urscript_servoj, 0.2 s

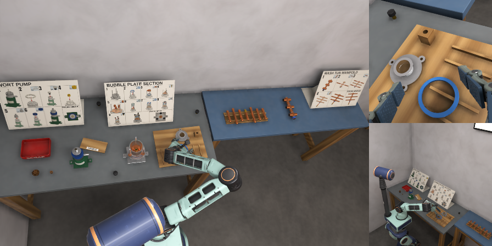R joints 78 65 68 135 49 -71 120, 477 -246 80, 47 -49 -73, -75 -67 -3, 95. Torso joints 354. Base. Camera -142 161 1598, 44 -25 -86, -20 -96 18
servoj([1.3559, 1.1299, 1.1933, 2.3497, 0.8615, -1.2409, 2.0997])
rq_move(79)
set_torso([0.354])
set_base([0.000, 0.000, 0.0000])

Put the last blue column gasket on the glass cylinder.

servoj([1.2965, 1.1584, 1.1493, 2.3356, 0.8490, -1.3043, 2.1458])
rq_move(86)
set_base([0.000, 0.000, 0.0001])
